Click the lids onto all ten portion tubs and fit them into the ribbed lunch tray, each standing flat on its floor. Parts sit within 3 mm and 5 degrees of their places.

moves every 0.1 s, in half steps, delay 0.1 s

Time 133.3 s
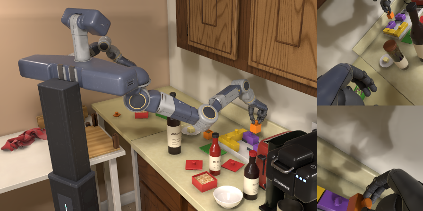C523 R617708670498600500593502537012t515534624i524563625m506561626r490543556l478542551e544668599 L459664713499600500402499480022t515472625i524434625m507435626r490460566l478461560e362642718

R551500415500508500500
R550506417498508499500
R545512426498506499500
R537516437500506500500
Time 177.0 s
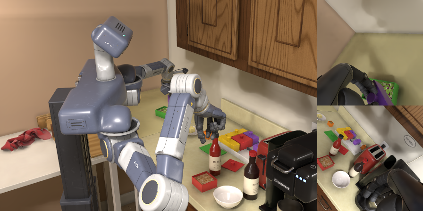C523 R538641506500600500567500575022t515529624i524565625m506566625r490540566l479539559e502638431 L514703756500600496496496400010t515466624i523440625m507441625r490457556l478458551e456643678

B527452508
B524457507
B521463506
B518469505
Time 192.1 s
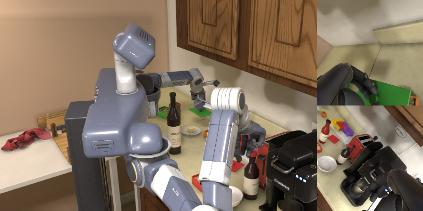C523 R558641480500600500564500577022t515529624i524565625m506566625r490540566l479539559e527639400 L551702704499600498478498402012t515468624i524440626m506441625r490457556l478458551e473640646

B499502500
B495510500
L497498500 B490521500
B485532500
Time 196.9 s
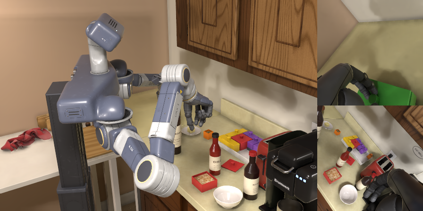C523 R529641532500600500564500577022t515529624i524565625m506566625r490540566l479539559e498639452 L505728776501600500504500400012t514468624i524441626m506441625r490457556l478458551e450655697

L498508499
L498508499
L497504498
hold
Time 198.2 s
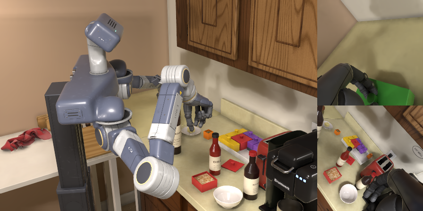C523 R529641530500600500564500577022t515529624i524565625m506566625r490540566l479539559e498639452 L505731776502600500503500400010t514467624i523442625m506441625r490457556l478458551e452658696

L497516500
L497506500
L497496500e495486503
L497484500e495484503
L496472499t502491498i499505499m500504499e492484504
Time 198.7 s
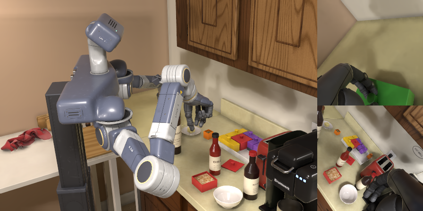C523 R529641531500600500564500577022t515529624i524565625m506566625r490540566l479539559e498639453 L505730776501600500504499400010t514467624i523441625m506441625r490457556l478458551e451657697

L497464498i499506499
L498462496t501490497i499507498m500505498
L498462496
L497470498
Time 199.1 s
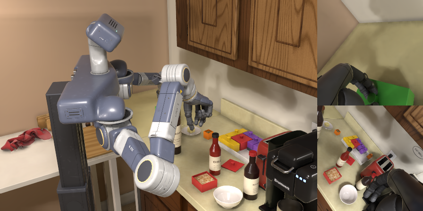C523 R529641532500600500564500577022t515529624i524565625m506566625r490540566l479539559e498639452 L505725776501600500504500400011t515467624i524441626m506441625r490457556l478458551e449653697

L498480499
hold
L500494497
L497494498
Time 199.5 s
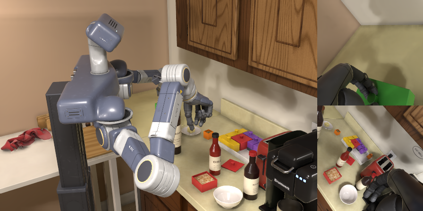C523 R529641532500600500564500577022t515529624i524565625m506566625r490540566l479539559e498639452 L505721776501600500504500400010t514467624i524442625m506441625r490457556l478458551e448652697

hold
hold
hold
L501482496
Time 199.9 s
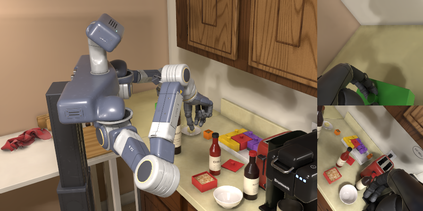C523 R529641532500600500564500577022t515529624i524565625m506566625r490540566l479539559e498639452 L505721776501600500504500400010t514467624i524442625m506441625r490457556l478458551e448651697

L505470494
L512470491
L516476490
L512486491500502500500
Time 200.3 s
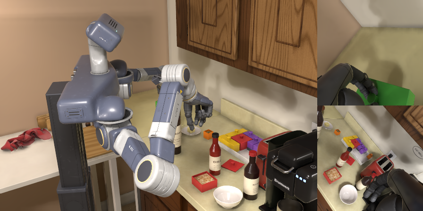C523 R529641532500600500564500577022t515529624i524565625m506566625r490540566l479539559e498639452 L507717776501600500504500400010t514467624i524442625m506442625r490457556l478458551e448650698

hold
hold
hold
hold
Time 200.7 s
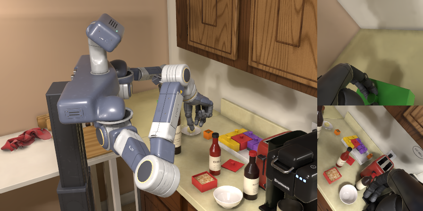C523 R529641532500600500564500577022t515529624i524565625m506566625r490540566l479539559e498639452 L509716775501600500503500400010t514467624i524442625m506442625r490457556l478458551e449649698

L497494498
L497494498
L497494498
hold
L497494498
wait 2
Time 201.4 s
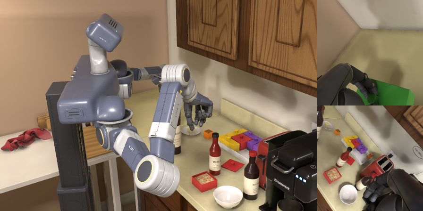C523 R529641532500600500564500577022t515529624i524565625m506566625r490540566l479539559e498639452 L508715775501600500503500400010t514467624i524442625m506442625r490457556l478458551e448649698

hold
B502494504
B505484510
B510471517
B514460523
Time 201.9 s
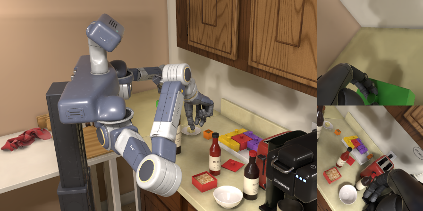C523 R530641531501600499563500578022t515529624i524565625m506566625r490540566l479539559e500639450 L506716774501600499504499400010t514467624i524442625m506442625r490457556l478458551e448649695

B517452528
B519446532
B521443534
B521443534
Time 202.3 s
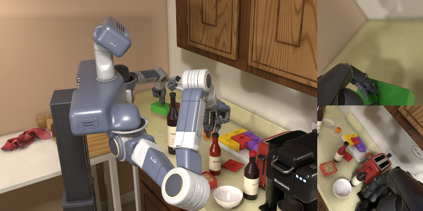C523 R543641517500600500556500583022t515529624i524565625m506566625r490540566l479539559e519639436 L498715758501600500513500401010t514467624i524442625m506442625r490457556l478458551e446649676

B519446533
B517452529
B514460524
B511470518
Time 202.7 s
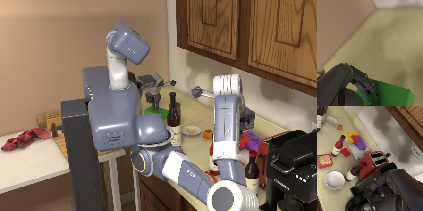C523 R559641505500600500548500588022t515529624i524565625m506566625r490540566l479539559e543639422 L490715740501600500523500403010t514467624i524442625m506442625r490457556l478458551e446649653

B506481512
hold
hold
hold
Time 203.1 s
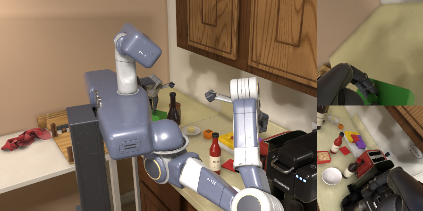C523 R565641500500600500544500590022t515529624i524565625m506566625r490540566l479539559e552639417 L487714732501600501526500404010t514467624i524442625m506442625r490457556l478458551e447649644

hold
hold
hold
hold
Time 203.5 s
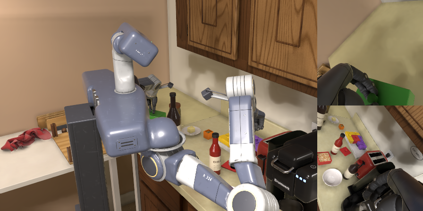C523 R564641502501600500544500590022t515529624i524565625m506566625r490540566l479539559e552639417 L486716734501600500526500404010t514467624i524442625m506442625r490457556l478458551e447649644

hold
hold
hold
hold
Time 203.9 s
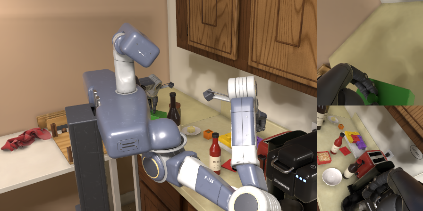C523 R564641501500600500544500590022t515529624i524565625m506566625r490540566l479539559e552639417 L487715733501600500526500403010t514467624i524442625m506442625r490457556l478458551e447649644

hold
L515490497500504500500
L530488501500508500500
L546486503500512500500t501489497m500503499
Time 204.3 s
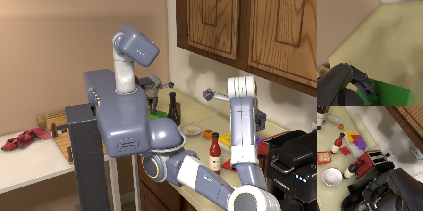C523 R564641501500600500544500590022t515529624i524565625m506566625r490540566l479539559e552639417 L488715733501600500525500403010t514467624i524442625m506442625r490457556l478458551e447649644

L560484501500516500500
L577478499503520500500
L589474493503524500500e545492510
L591470485501526498500e541486509
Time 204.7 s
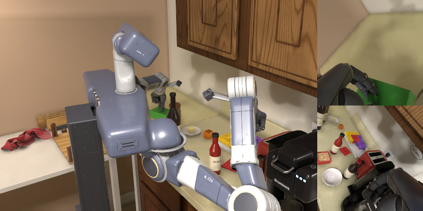C523 R564641501500600500544500590022t515529624i524565625m506566625r490540566l479539559e552639417 L501712734501600500513500401010t514467624i524442625m506441625r490457556l478458551e455649646

L587470477501528498500e534486509
L582470467500528500500
L578466459500528500500
L574468451501528498500
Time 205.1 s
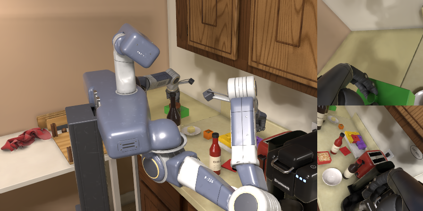C523 R564641501500600500544500590022t515529624i524565625m506566625r490540566l479539559e552639417 L521707730501600500492500400010t514467624i524442625m506441625r490457556l478458551e462646648

L570472443500528497500
L566472435498528499500e503486500
L563474430500528500500e506482502
L559480424500526500500
